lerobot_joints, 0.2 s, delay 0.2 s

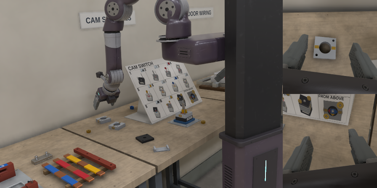R joints 57 54 39 122 112 53 -46, 273 -214 156, 57 48 -67, 65 -76 1, 66. L joints 39 36 82 58 143 43 4, 427 366 93, 71 5 -71, 7 -100 1, 76. Torso joints 925. Base. Camera -826 766 466, 87 -42 -25, -45 -89 -8
{"right_j1.pos": 57.2, "right_j2.pos": 54.2, "right_j3.pos": 39.3, "right_j4.pos": 121.6, "right_j5.pos": 112.2, "right_j6.pos": 52.9, "right_j7.pos": -46.1, "right_grip.pos": 70, "left_j1.pos": 38.7, "left_j2.pos": 36.5, "left_j3.pos": 82.3, "left_j4.pos": 58.0, "left_j5.pos": 143.0, "left_j6.pos": 42.5, "left_j7.pos": 3.6, "left_grip.pos": 81, "t1.pos": 925.4, "forward.pos": 0.0, "left.pos": 0.0, "turn_left.pos": 0.0}

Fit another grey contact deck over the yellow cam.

{"right_j1.pos": 57.2, "right_j2.pos": 54.2, "right_j3.pos": 39.3, "right_j4.pos": 121.6, "right_j5.pos": 112.1, "right_j6.pos": 52.9, "right_j7.pos": -46.0, "right_grip.pos": 70, "left_j1.pos": 36.4, "left_j2.pos": 43.2, "left_j3.pos": 80.9, "left_j4.pos": 52.1, "left_j5.pos": 148.5, "left_j6.pos": 41.9, "left_j7.pos": 3.3, "left_grip.pos": 81, "t1.pos": 925.5, "forward.pos": -0.1, "left.pos": 0.1, "turn_left.pos": 0.0}
